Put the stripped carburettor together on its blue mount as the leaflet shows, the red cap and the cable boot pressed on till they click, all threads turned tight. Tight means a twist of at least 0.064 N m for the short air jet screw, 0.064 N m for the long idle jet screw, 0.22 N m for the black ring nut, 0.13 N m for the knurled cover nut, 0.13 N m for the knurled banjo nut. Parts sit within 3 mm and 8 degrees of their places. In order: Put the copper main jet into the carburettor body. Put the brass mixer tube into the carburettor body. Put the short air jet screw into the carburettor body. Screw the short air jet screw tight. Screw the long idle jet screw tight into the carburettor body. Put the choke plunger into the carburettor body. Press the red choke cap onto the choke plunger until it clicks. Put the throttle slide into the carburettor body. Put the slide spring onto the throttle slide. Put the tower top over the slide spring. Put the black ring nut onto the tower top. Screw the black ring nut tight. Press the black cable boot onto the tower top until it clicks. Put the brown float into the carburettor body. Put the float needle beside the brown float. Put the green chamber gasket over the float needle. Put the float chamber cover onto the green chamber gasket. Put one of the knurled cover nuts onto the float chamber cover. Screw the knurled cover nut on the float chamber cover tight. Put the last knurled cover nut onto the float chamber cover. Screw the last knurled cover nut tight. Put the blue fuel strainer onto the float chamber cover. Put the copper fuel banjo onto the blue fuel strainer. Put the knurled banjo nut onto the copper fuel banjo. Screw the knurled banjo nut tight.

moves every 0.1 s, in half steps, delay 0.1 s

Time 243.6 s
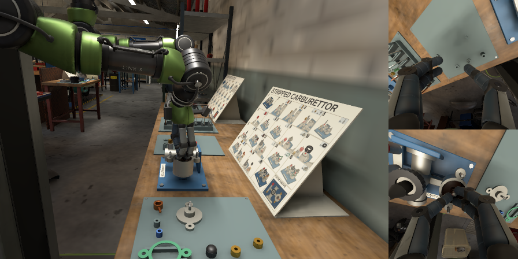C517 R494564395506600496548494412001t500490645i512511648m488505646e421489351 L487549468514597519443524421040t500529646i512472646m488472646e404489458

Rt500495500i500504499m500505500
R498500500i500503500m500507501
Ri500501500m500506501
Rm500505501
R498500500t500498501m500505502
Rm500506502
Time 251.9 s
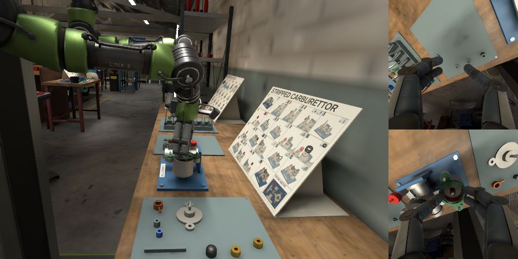C517 R496561395496600499478498402038t500472645i512528646m488528647e415489348 L487549468514597519443524421040t500529646i512472646m488472646e404489458

hold
hold
hold
hold
R501492488500508500500
R504484470500518498500
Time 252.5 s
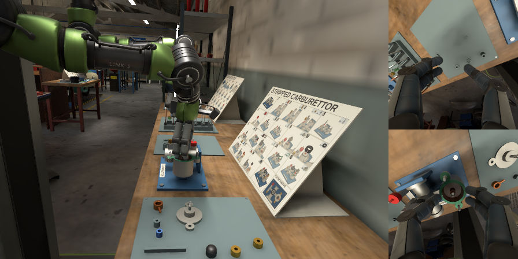C517 R496560394496600499477498403045t500468645i512531646m488531647e414489348 L487549468514597519443524421040t500529646i512472646m488472646e404489458

R509484434500536498500
R513492403500554498500t500504500i500496500m500496500
R516500377500568496500i500495500m500495500
R519508365500576496500t500504500m500495500
R519516367498576496500t500504500i500495500m500495500
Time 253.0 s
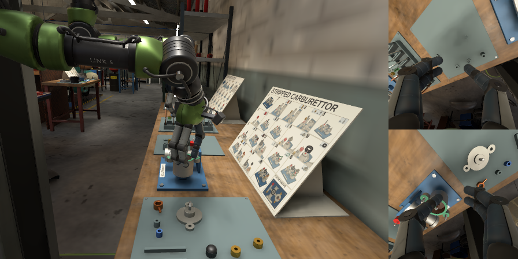C517 R500559373498600501439500421037t500472645i512526646m488526647e406488348 L487549468514597519443524421040t500529646i512472646m488472646e404489458

R516524381496570496500t500504500i500495500m500495500
R508538416496554498500t500504500
R500546452496538498500t500506499i500495499m500495499
R495544484t500502500i500499500m500499500
R492534500t500505499i500496499m500496499
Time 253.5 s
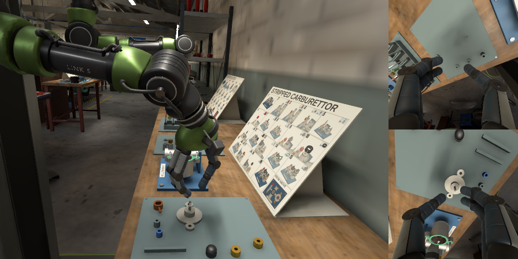C517 R502567355500600500413500450025t500479645i512520646m488520646e404488349 L488549468514597519443524421040t500529646i512472646m488472646e404489458

R494520506t500499501i500501501m500501501
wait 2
Ri500501500m500501500
hold
R498502500
R498518502
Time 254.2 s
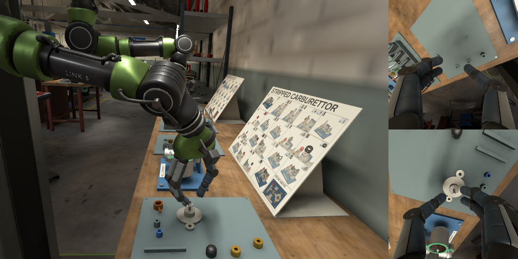C517 R502570356500600500413500450026t500478646i512521647m488521647e404488349 L487549468514597519443524421040t500529646i512472646m488472646e404489458

R498536504
R498544504
R498540502
R498530500
R498520500
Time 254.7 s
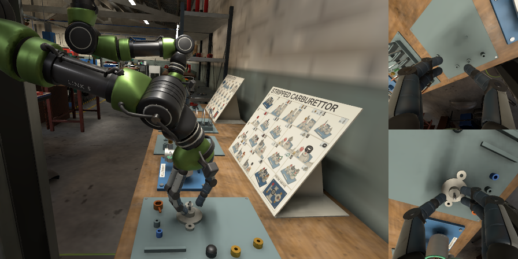C517 R502578357500600500413500450026t500478646i512521647m488521647e407489349 L488549468514597519443524421040t500529646i512472646m488472646e404489458

hold
hold
Rt500504500i500496500m500495500
Rt500505500i500495500
Rt500505500i500495500m500495500
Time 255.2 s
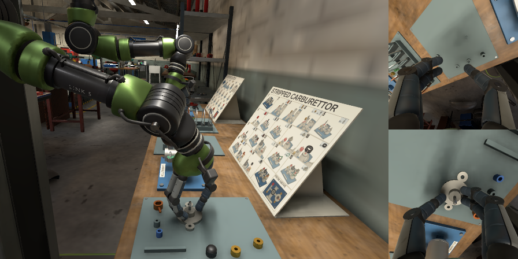C517 R502579357500600500413500450023t500480646i512520647m488519647e408489349 L487549468514597519443524421040t500529646i512472646m488472646e404489458

Rt500505500i500498500m500495500
Rt500505500i500500499m500499500
Rt500502499i500497499m500498499
Rt500505497i500494498m500495498
Rt500509496i500490497m500491497
Rt500510496m500491497
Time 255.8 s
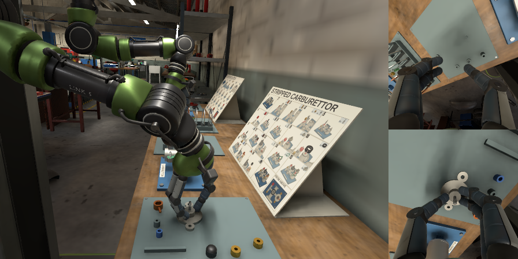C517 R502580357500600500413500450015t500484645i512517646m488516646e408489349 L488549468514597519443524421040t500529646i512472646m488472646e405489458

R498492500
R498482500
R498472500
R496468500
R498476500
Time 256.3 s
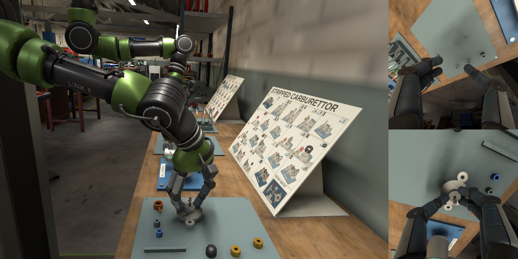C517 R502576357500600500413500450015t500484645i512517646m488516646e406488349 L488549468514597519443524421040t500529646i512472646m488472646e404489458

hold
hold
hold
R497480516500480500500
R494460534500460500500
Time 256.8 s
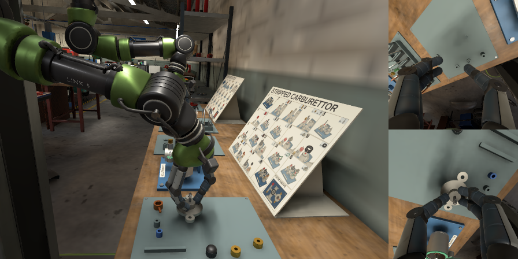C517 R502574357500600500415500448015t500484645i512517646m488516646e405488349 L488549468514597519443524421040t500529646i512472646m488472646e404489458

R489448558500430500500
R486448575500410500500
R485450587500396500500
R485452591502390500500
R485454593502388502500
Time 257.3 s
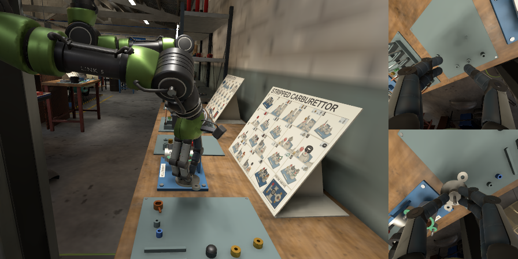C517 R499562374501600499467499406015t500484645i512517646m488516646e409489348 L487549468514597519443524421040t500529646i512472646m488472646e404489458

R485454593502388502500
R483458591502392502500
R484464585502398502500
R487482563502424502500
R492500540500452502500
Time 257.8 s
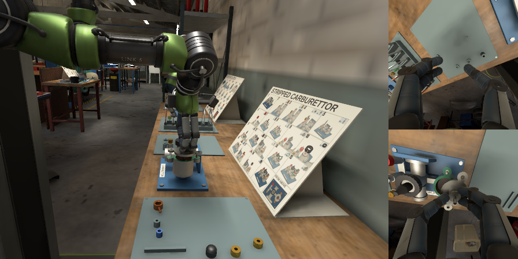C517 R496554393501600500545499411015t500484645i512517646m488516646e421489351 L488549468514597519443524421040t500529646i512472646m488472646e404489458

R495506518500478502500
R498504506
R498500500502498500500
hold
hold
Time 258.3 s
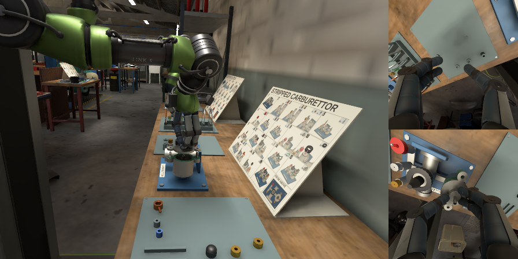C517 R495555395501600500554500416015t500484645i512517646m488516646e424489352 L487549468514597519443524421040t500529646i512472646m488472646e404489458

R498502500
R498506500
R498508500
R498508500500498500500
hold
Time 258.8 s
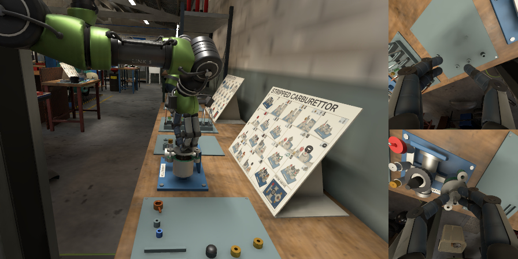C517 R495557395500600500554500416015t500484645i512517646m488516646e424489352 L487549468514597519443524421040t500529646i512472646m488472646e404489458

R498502498
hold
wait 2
R498506500
R498512500
R498518500
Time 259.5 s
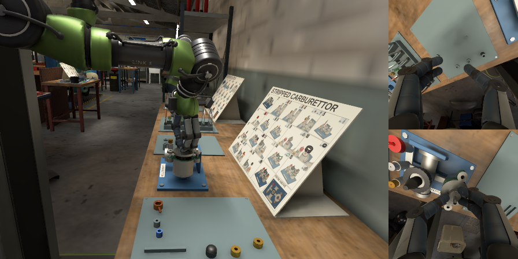C517 R495558395500600500554500416015t500484645i512517646m488516646e424489352 L487549468514597519443524421040t500529646i512472646m488472646e404489458

R498518500t500507498i500494498m500494498
R500512500t500502499i500498499m500498499
Rt500499500i500501500m500501500
Rt500498500i500502500m500502500
Rt500497500i500503500m500503500
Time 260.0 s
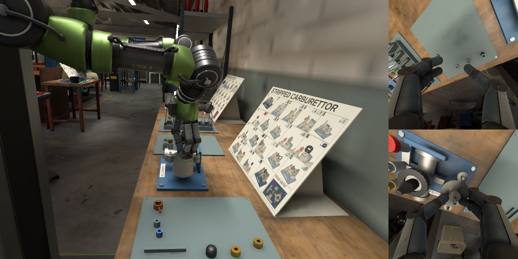C517 R495561395500600500554500416019t500482645i512519646m488518646e425488352 L487549468514597519443524421040t500529646i512472646m488472646e404489458

hold
hold
Ri500502500m500502500
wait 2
Rm500502501
Rt500498501i500501501
hold
Rt500498500
R496500500i500499500
R496490498t500499500i500499500
R498478498t500501500i500499500
R500456494t500501500m500499500
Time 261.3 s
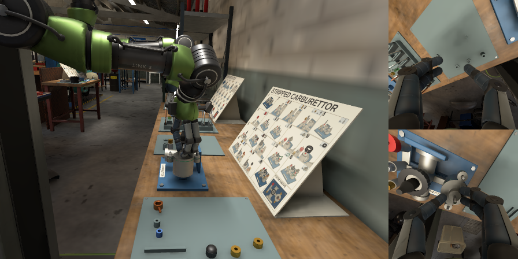C517 R495559395500600500554500416024t500480645i512520646m488521647e424489352 L488549468514597519443524421040t500529646i512472646m488472646e404489458

R505440488t500499500
R514436467m500499500
R527448443
R542476416t500499501m500501500
R552506395t500502501i500499500m500499500
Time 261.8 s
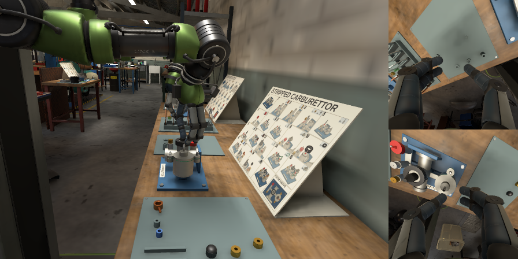C517 R500548386501600501554500416024t500478645i512520646m488520647e425488351 L487549468514597519443524421040t500529646i512472646m488472646e404489458

R558530381498498500500t500503499i500497499m500496499
R561542375t500502500i500499500m500498500
R561546373498498500500
R561548373498498500500
R559548375
